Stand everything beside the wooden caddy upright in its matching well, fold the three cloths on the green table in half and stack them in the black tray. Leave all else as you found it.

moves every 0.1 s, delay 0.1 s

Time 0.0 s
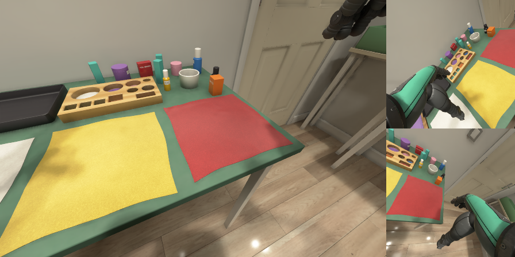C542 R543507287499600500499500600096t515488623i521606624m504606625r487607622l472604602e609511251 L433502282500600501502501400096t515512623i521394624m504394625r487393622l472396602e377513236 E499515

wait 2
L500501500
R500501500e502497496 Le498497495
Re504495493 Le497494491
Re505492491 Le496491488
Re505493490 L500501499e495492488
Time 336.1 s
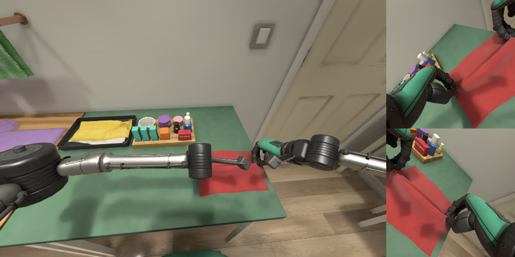C545 R563613320500600501473499596000t516543622i523557625m505554623r490543556l478542551e629538242 L510612316499600500493500400000t518457622i523444626m508450623r490457556l478459551e423565282 E495536

hold
hold
Lt499475488
Lm497509495
Lt499476489i494515494m497508496
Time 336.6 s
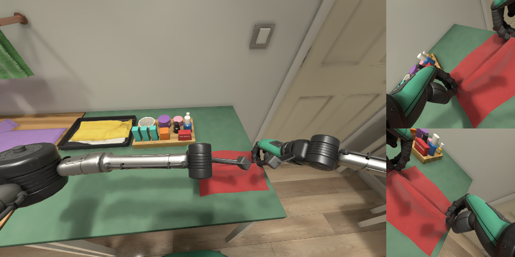C545 R563613320500600501473499596000t516543622i523557625m505554623r490543556l478542551e629538242 L510612316499600500493500400000t520457623i527445626m508450623r490457556l478459551e423565282 E495536

Lt497487494i495509496m498503498r500501503l500500502
Lt496502499i497501498m500493501r500501504l500501503
Lt496509501i498497499m501489502r500502508l501502507
Lt495511502i499497499m501488503r500501504l500501504
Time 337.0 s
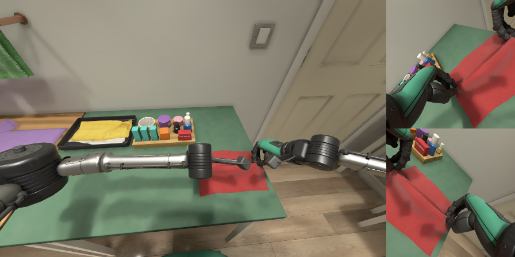C545 R563613320500600501473499596000t516543622i523557625m505554623r490543556l478542551e629538242 L510612316499600500493500400000t518457622i524443625m506448623r490458559l478459553e423565282 E495536

Lt497509502
Lt499507501i500495501m500495501r500500502l500500502
hold
hold
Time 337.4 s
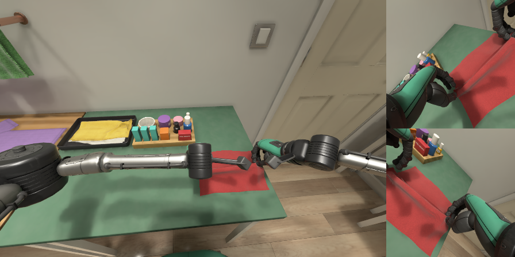C545 R563613320500600501473499596000t516543622i523557625m505554623r490543556l478542551e629538242 L510612316499600500493500400015t514468624i524438625m506438625r490459564l478460558e423565282 E495536

Li500499500r500500502l501500501
Lt500503500i500497500m500498500
L500502500
L500503500m500498500
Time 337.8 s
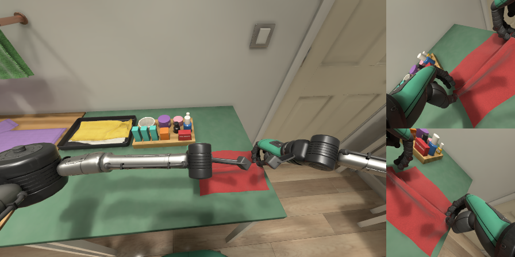C545 R563613320500600501473499596000t516543622i523557625m505554623r490543556l478542551e629538242 L510612316499600500493500400021t514471625i524436626m506436626r490459566l479460559e423565282 E495536

L499505500
L499505500
L499507501
L500507501
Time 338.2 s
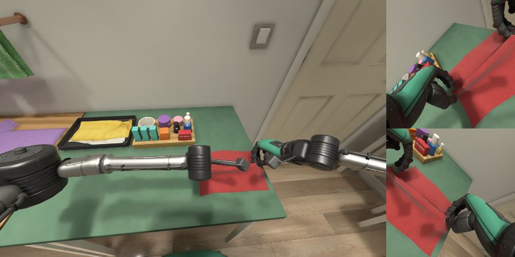C545 R563613320500600501473499596000t516543622i523557625m505554623r490543556l478542551e629538242 L510614316499600500493500400023t514473624i524434626m506434626r490459566l479460559e423566282 E495536

L500508501e500500500
L500508500
L500507501
L500505500
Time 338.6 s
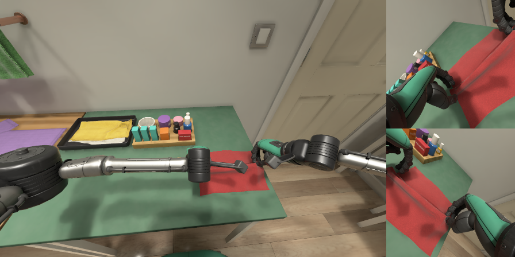C545 R563613320500600501473499596000t516543622i523557625m505554623r490543556l478542551e629538242 L510618316499600500493500400023t514473624i524434626m506434626r490459566l479460559e423566281 E495536

hold
hold
L500500500
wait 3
Lt501497499i500502499m500501499
L501500501t501492499i500505499m500504499r500500499l500500499
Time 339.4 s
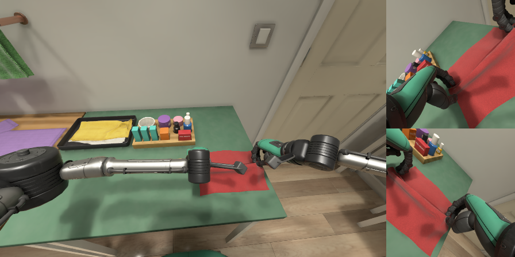C545 R563613320500600501473499596000t516543622i523557625m505554623r490543556l478542551e629538242 L510619317499600500493500400023t514472624i524434626m506434626r490459566l479460559e423567281 E495536

Lt501498500i500501500m500501500r500501500l500501500
L502500501t501492498i499504499m500504499r500500498l500500499
Lt502483494i499509497m500509497r500500497l500500498
L501500501t503473489i498514495m499513494
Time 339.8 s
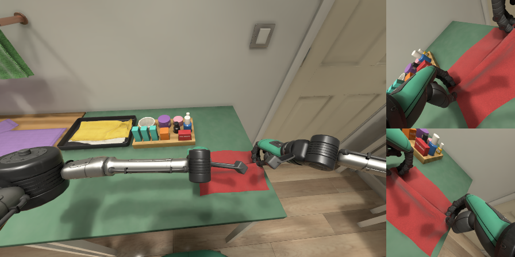C545 R563613320500600501473499596000t516543622i523557625m505554623r490543556l478542551e629538242 L510619317499600500493500400007t516462622i523441624m506440624r490460564l479461558e424567281 E495536

L501500501t502479491r500500497l501500497
L501500501i498510497m499507497r500500497
Ll501499498
Lt502483492i499511496m500507497r500500497l500500498
Lt502482492i499512496m500508497l500500498
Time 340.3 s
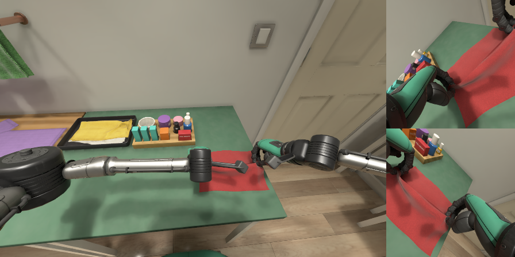C545 R563613320500600501473499596000t516543622i523557625m505554623r490543556l478542551e629538242 L511619317499600500493500400000t516456621i522442624m505445622r491460560l479460555e424567281 E495536

Lr499499497l500500498
Li498513496l500499498
Lt503481491i497513495m500509496
Lr500499499l500499499
Li497513495m500509496l500499499
Lr500499499
Lt503480491r500499499
Lm499509496r500499499
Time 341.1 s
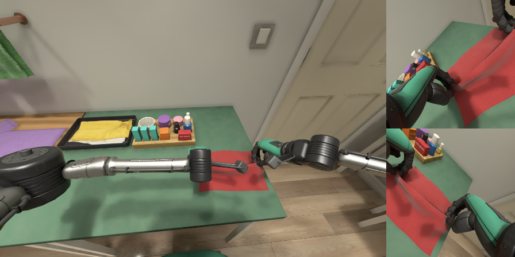C545 R563613320500600501473499596000t516543622i523557625m505554623r490543556l478542551e629538242 L511619317499600500493500400000t516456621i524443625m506446623r490457556l478458551e424567281 E495536

Lm499510496
Lt503479490i497514494
hold
Lm500510495
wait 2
R500499500 L500499500
R500498500 L500498500
R500496500 L500496500
R499494501 L500493500
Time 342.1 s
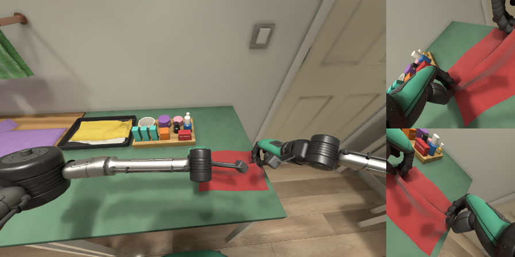C545 R563613320500600501473499596000t516543622i523557625m505554623r490543556l478542551e629538242 L511619317499600500493500400000t516456622i524443625m506446624r490457556l478458551e424567281 E495536

R499492501 L500491500
R499491501499500500500 L500489500
R500490502 L500487500
R500488502 L500485500500501499500
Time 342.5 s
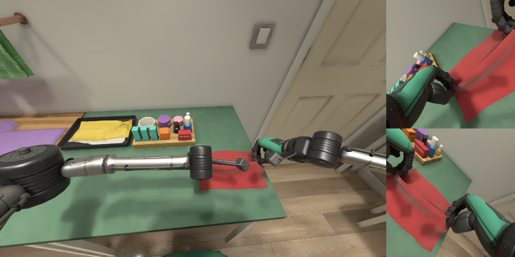C545 R563610321500600500473500596000t516543622i523557625m505554623r490543556l478542551e629537241 L511616317499600500493500400000t516456622i524443625m506446624r490457556l478458551e424566282 E495536

R500488502 L500485501
R500488502 L499485501
R500488502 L500485501e500491504
R500488502 L500485501
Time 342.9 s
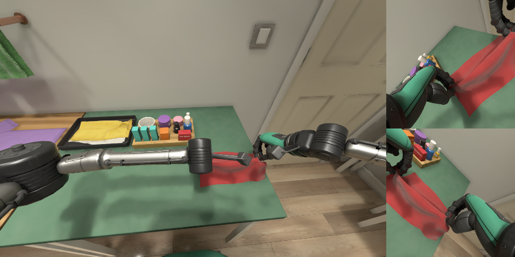C545 R563605322500600500473500596000t516543622i523557625m505554623r490543556l478542551e629536241 L511609318500600500492500400000t516456622i524443625m506446624r490457556l478458551e423563283 E495536

R499487502 L500485501
R499487503 L500485501
R500488503 L499485502
R500488503 L499485502
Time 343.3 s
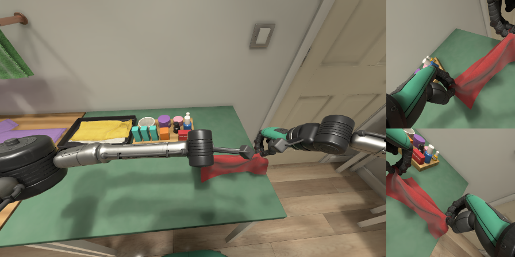C545 R563600323500600500473500596000t516543622i523557625m505554623r490543556l478542551e629536241 L511603318500600500492500400000t516456622i524443625m506446624r490457556l478458551e423560284 E495536

R500488503 L500485503
R500488503 L500485503
R500488503 L500486503
R499488503 L500486502
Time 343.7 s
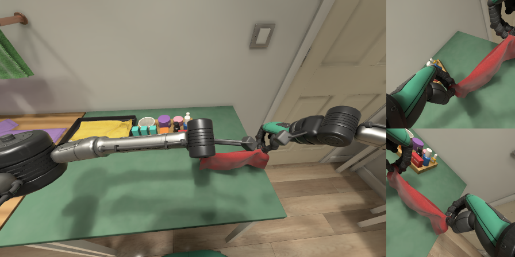C545 R563596324500600500473500596000t516543622i523557625m505554623r490543556l478542551e629536241 L511598319500600500492500400000t516456622i524443625m506446624r490457556l478458551e424559285 E495536

R499489503 L500487502
R499490503 L500488502
R500491502 L500490502
R500493501 L500492501e500493502
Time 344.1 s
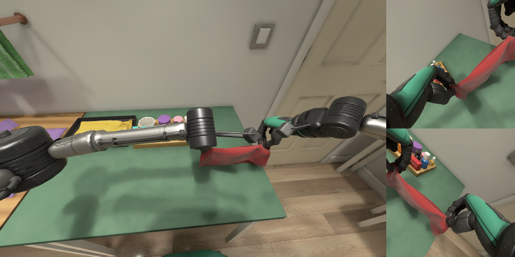C545 R563591325500600500473500596000t516543622i523557625m505554623r490543556l478542551e629536242 L511593320500600500492500400000t516456622i524443625m506446624r490457556l478458551e424557285 E495536

R500496501 L499494501
R500497501
L500499500
hold
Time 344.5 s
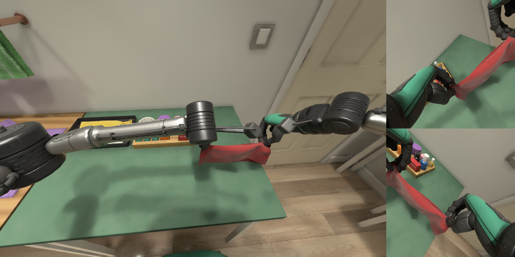C545 R563590326500600500473500596000t516543622i523557625m505554623r490543556l478542551e629535242 L510591320500600500492500400000t516456622i524443625m506446624r490457556l478458551e424555286 E495536

hold
hold
hold
hold
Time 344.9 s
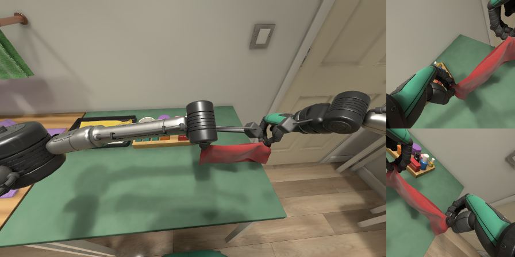C545 R563589326500600500473500596000t516543622i523557625m505554623r490543556l478542551e629535242 L510590320500600500492500400000t516456622i524443625m506446624r490457556l478458551e424555286 E495536

hold
hold
hold
hold
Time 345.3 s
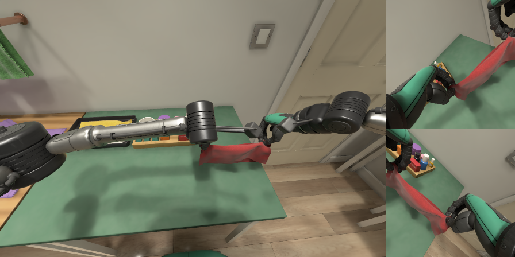C545 R563589326500600500473500596000t516543622i523557625m505554623r490543556l478542551e629535242 L511591320500600500492500400000t516456622i524443625m506446624r490457556l478458551e424555286 E495536

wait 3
B500503500
B501511500
B501523500
B502535500
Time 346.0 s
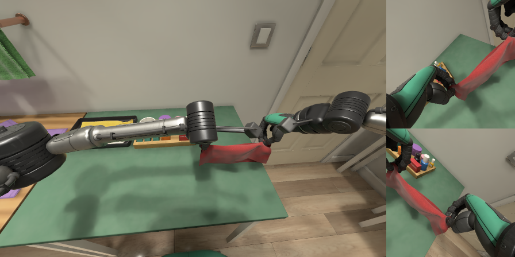C545 R562590326499600500473500596000t516543622i523557625m505554623r490543556l478542551e628535242 L509591320499600500492500400000t516456622i524443625m506446624r490457556l478458551e423555286 E495536

B502545500
B503554500
B503561500
B504566500
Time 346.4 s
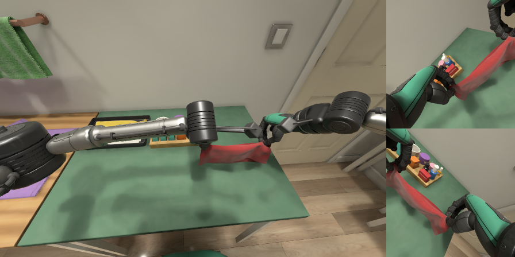C544 R561588326500600500474500597000t516543622i523557625m505554623r490543556l478542551e629533242 L508589322500600500491500400000t516456622i524443625m506446624r490457556l478458551e424553288 E495536

B504570501
B504571501
B503570500
B503566500
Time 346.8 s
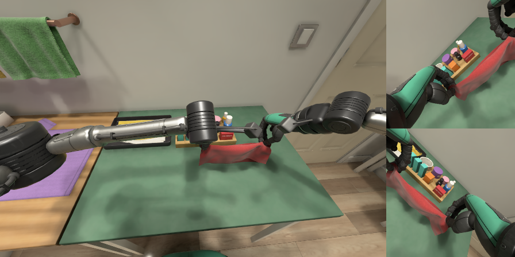C545 R555590328500600500474500597000t516543622i523557625m505554623r490543556l478542551e620536244 L502591323500600500491500400000t516456622i524443625m506446624r490457556l478458551e416556290 E495536

B503561500
B503553500
B502544500
B502533501
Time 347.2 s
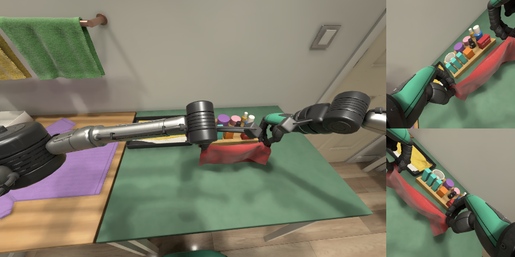C544 R558587324500600500473500596000t516543622i523557625m505554623r490543556l478542551e625533241 L506588319500600500492500400000t516456622i524443625m506446624r490457556l478458551e420553285 E495536

B501522500
hold
hold
hold
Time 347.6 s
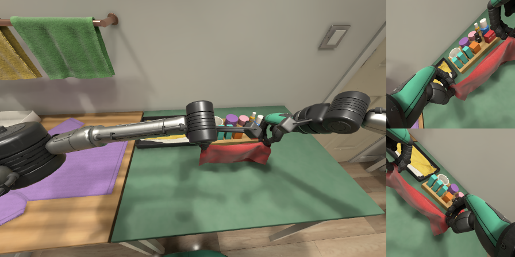C544 R562590327500600500474500597000t516543622i523557625m505554623r490543556l478542551e628536242 L510591322500600500491500400000t516456622i524443625m506446624r490457556l478458551e424555289 E495536

hold
hold
hold
hold
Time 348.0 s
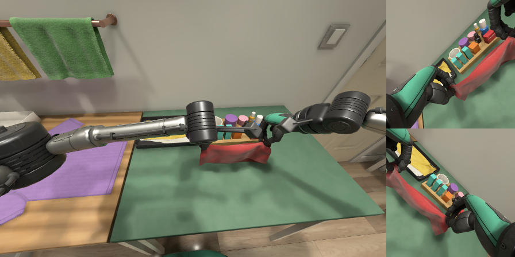C544 R562590327500600500474500597000t516543622i523557625m505554623r490543556l478542551e627536242 L510591322500600500491500400000t516456622i524443625m506446624r490457556l478458551e423555289 E495536

hold
hold
hold
hold
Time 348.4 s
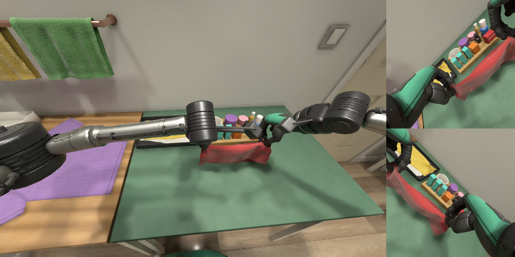C544 R562590327500600500474500597000t516543622i523557625m505554623r490543556l478542551e627536242 L510591322500600500491500400000t516456622i524443625m506446624r490457556l478458551e423555289 E495536

hold
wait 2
R499500500 L499500500
R497499500 L497499500
R495499500 L495499500
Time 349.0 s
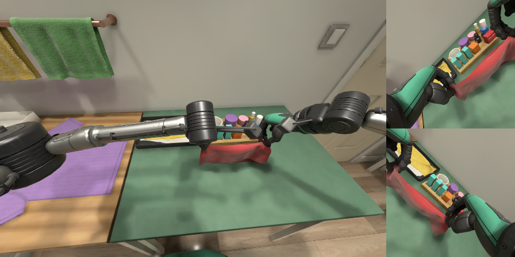C544 R562590327500600500474500597000t516543622i523557625m505554623r490543556l478542551e627536242 L510591322500600500491500400000t516456622i524443625m506446624r490457556l478458551e423555289 E495536

R493499500 L492499500
R490499499 L490499500
R487498499 L487499500
R484498500 L484498500
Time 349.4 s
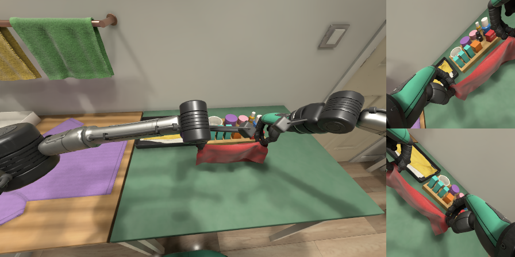C544 R559590327500600500474500597000t516543622i523557625m505554623r490543556l478542551e627536245 L506591322500600500491500400000t516456622i524443625m506446624r490457556l478458551e420555288 E495536

R482498500 L481498500
R478498500 L478497500
R476498499 L476498500
R474498499 L475498500
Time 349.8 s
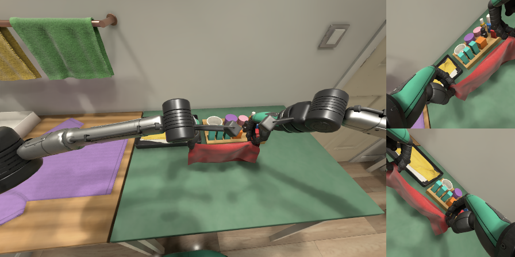C544 R550589327500600500474500597000t516543622i523557625m505554623r490543556l478542551e625539253 L497590322500600501491501400000t516456622i524443625m506446624r490457556l478458551e411555284 E495536

R474498499 L474498500
R473497500 L473497500e476494486
R473497500 L472497500e476493485
R473497500 L472497500e477494484
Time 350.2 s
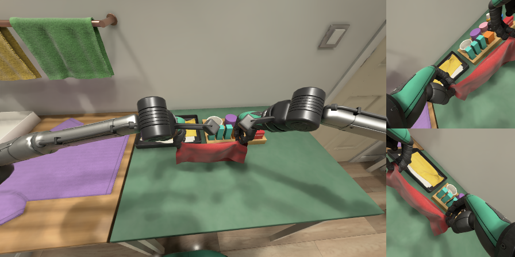C544 R540588327500600500474500597000t516543622i523557625m505554623r490543556l478542551e622541260 L488589322500600501491501400000t516456622i524443625m506446624r490457556l478458551e404554280 E495536

R474498500 L473497500e478495483
R474498500 L473497500
R473497499 L473497500
R473497499e482502524 L473498500
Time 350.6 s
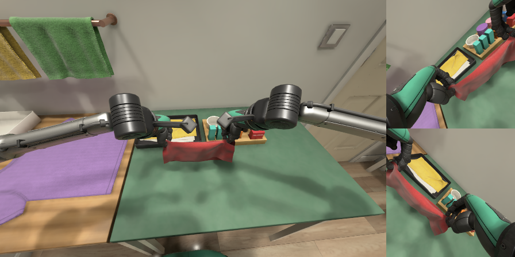C544 R530587327500600500474500597000t516543622i523557625m505554623r490543556l478542551e616544270 L477588322500600501491501400000t516456622i524443625m506446624r490457556l478458551e395552273 E495536

R473497500 L473498500
R474498502 L473498502
R474499504 L473498504
R475499508501500500500 L474498508
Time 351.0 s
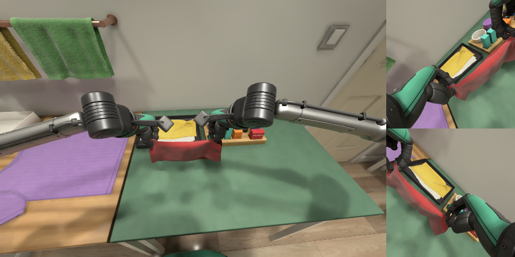C544 R519587328500600499474500597000t516543622i523557625m505554623r490543556l478542551e609545280 L467587323500600501491501400000t516456622i524443625m506446624r490457556l478458551e387550265 E495536

R475498510 L475498510
R478498513 L477498514
R480499516 L479499516
R483500520 L482499520
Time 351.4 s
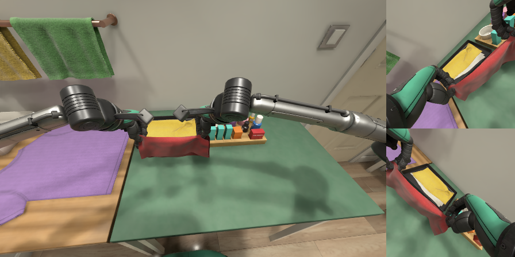C544 R510586332500600500474500597000t516543622i523557625m505554623r490543556l478542551e600547288 L457587328500600500491500400000t516456622i524443625m506446624r490457556l478458551e382549258 E495536

R485501522 L485500522
R488501524e485498510 L488500524
R491500525 L491501525
R493500525 L493500525
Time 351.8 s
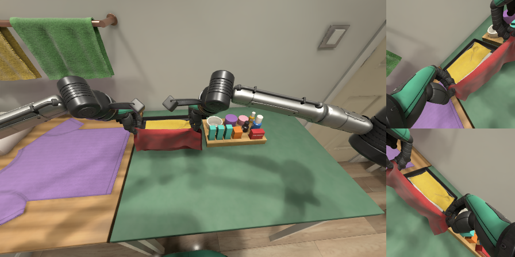C544 R504587343500600500474500597000t516543622i523557625m505554623r490543556l478542551e591547293 L451587338500600500491500400000t516456622i524443625m506446624r490457556l478458551e383548259 E495536

R494500523 L494500524e507498511
R495501521 L495500521
R496500519 L496500519
R497500516 L497501516
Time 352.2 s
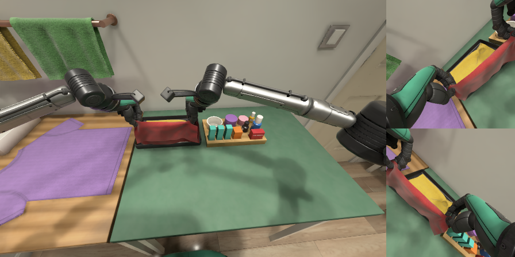C544 R502587351500600500474500597000t516543622i523557625m505554623r490543556l478542551e588547295 L449587346500600500491500400000t516456622i524443625m506446624r490457556l478458551e385548262 E495536

R497500514 L497500514
R497500511 L497500511
R498500509 L498499509
R499500506 L498500506
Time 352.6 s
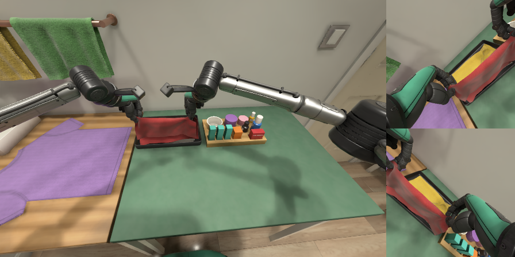C544 R501587356500600500474500597000t516543622i523557625m505554623r490543556l478542551e585547297 L448587352500600500491500400000t516456622i524443625m506446624r490457556l478458551e387549265 E495536

R499500503 L500500503
L500500501
hold
hold
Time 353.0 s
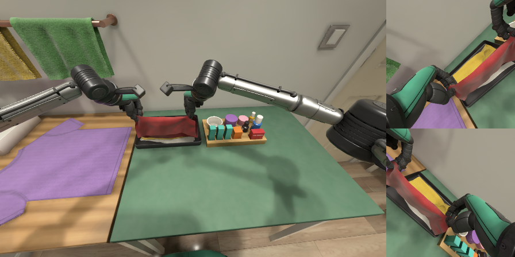C544 R501587358500600500474500597000t516543622i523557625m505554623r490543556l478542551e584547297 L448587353500600501491501400000t516456622i524443625m506446624r490457556l478458551e387549266 E495536

hold
hold
hold
hold
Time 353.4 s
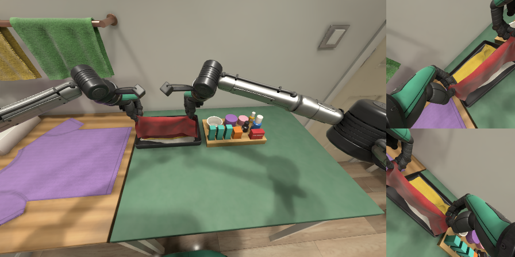C544 R501587358500600500474500597000t516543622i523557625m505554623r490543556l478542551e584547297 L448587353500600501491501400000t516456622i524443625m506446624r490457556l478458551e387549266 E495536

hold
hold
hold
hold
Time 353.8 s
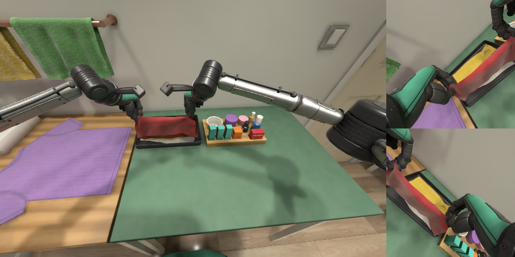C544 R501587357500600500474500597000t516543622i523557625m505554623r490543556l478542551e584547297 L448587353500600501491501400000t516456622i524443625m506446624r490457556l478458551e387549266 E495536

L499499500
R500499500
hold
hold
hold
